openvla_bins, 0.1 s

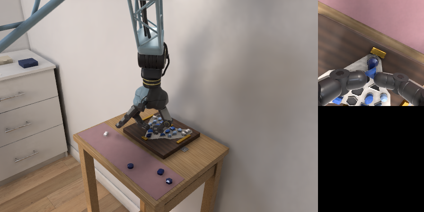R -30 85 934, -3 88 48, -93 -21 32, 9, tips 0 -18 158, 30 116 164, 0 14 160, -30 116 164. Camera 1449, 3 -88 -48

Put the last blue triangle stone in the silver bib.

129 126 134 128 124 125 12 128 128 128 128 128 128 128 128 128 128 128 128
